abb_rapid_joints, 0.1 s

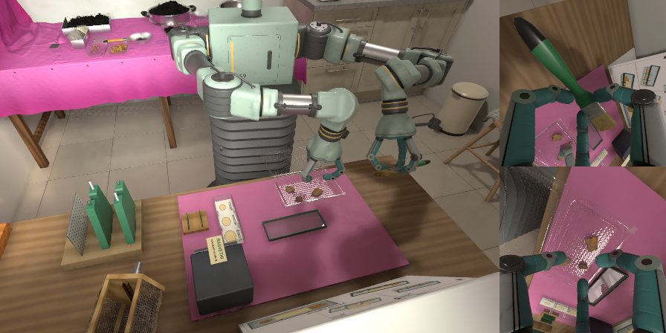R joints 92 -12 -93 73 -123 113 -140, 446 141 78, -4 -9 -100, 99 12 -5, 46, tips 0 -35 137, 25 14 133, -25 14 133. L joints 82 61 -71 122 -151 108 37, 531 322 156, 52 7 -85, 82 22 52, 31, tips 0 25 132, 19 -11 131, -20 -12 132. Torso joints 294. Base. Camera 1051 -126 688, -73 9 -67, 12 99 1
T_ROB_R: MoveAbsJ [91.7,-11.6,-93.0,72.7,-123.2,113.0,-139.9], vmax, fine, tool0;
T_ROB_R: g_MoveTo 45.8;
T_ROB_R: Set_thumb [0.0,-35.2,137.3];
T_ROB_R: Set_index [24.9,14.3,133.0];
T_ROB_R: Set_middle [-24.9,14.3,133.0];
T_ROB_L: MoveAbsJ [81.9,61.1,-71.1,121.5,-151.3,108.1,36.6], vmax, fine, tool0;
T_ROB_L: g_MoveTo 31.2;
T_ROB_L: Set_thumb [0.0,25.0,132.2];
T_ROB_L: Set_index [19.0,-10.9,131.4];
T_ROB_L: Set_middle [-20.4,-12.2,131.9];
Set_torso [294.3];
Set_base [0.0,0.0,0.0];

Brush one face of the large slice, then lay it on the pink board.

T_ROB_R: MoveAbsJ [89.8,-10.5,-91.5,74.8,-124.9,109.6,-137.1], vmax, fine, tool0;
T_ROB_R: g_MoveTo 38.9;
T_ROB_R: Set_thumb [0.0,-27.7,134.3];
T_ROB_R: Set_index [21.1,12.0,130.5];
T_ROB_R: Set_middle [-21.1,12.0,130.5];
T_ROB_L: g_MoveTo 15.8;
T_ROB_L: Set_thumb [0.0,18.2,129.2];
T_ROB_L: Set_index [19.9,-7.8,130.9];
T_ROB_L: Set_middle [-19.2,-7.1,130.5];
Set_base [0.2,-0.2,0.0];
